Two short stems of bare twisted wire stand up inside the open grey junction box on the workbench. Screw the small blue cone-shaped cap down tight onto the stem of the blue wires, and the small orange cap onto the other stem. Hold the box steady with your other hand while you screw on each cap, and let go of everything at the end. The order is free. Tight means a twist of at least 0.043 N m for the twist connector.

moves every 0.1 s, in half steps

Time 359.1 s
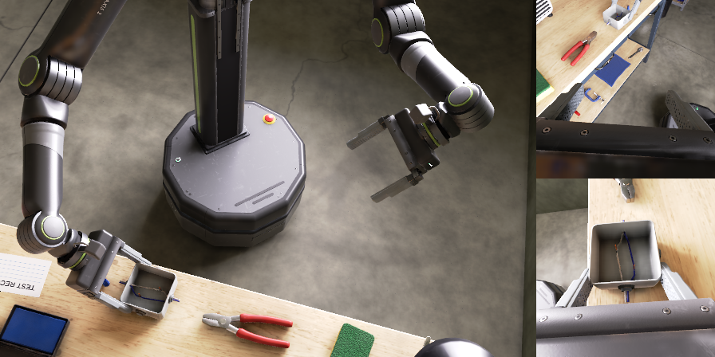C561 R456773344569569479471500404085e413717427 L558727385426562476472504596110e583716467

R501498503500500500490
R502496504500500500490
R502486504500500500490
R501470503
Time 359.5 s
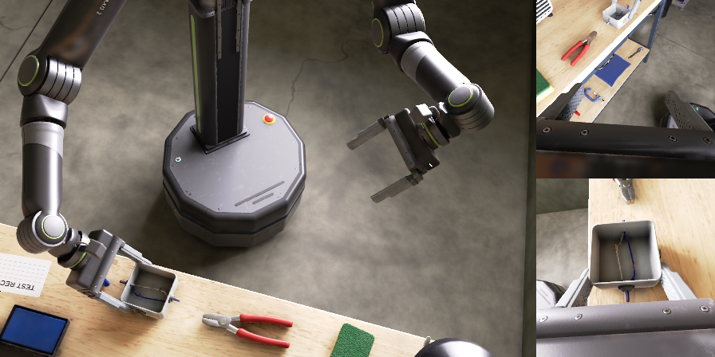C561 R456772344569569479471500404085e413717427 L558727385426562476472504596110e583716467

R501448503
R500432504
R500428504
R501430503
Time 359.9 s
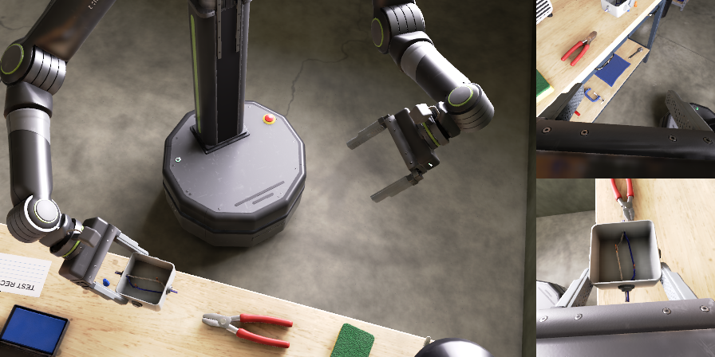C561 R456758344569569479471500404085e407711428 L558727385426562476472504596110e583716467

R502448504
R502466504
R501482503
hold
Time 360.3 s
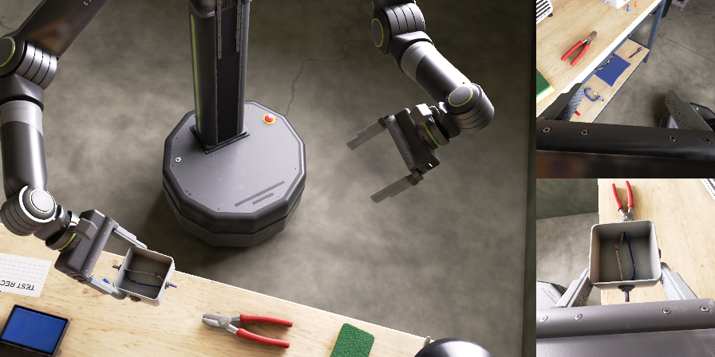C561 R456752344569569479471500404085e403707427 L558727385426562476472504596110e583716467

hold
hold
R519498514500496500500 L508510517496500502500
R541500525498490499500 L519526533491500504500
R569500540498482499500 L533548553485500505500
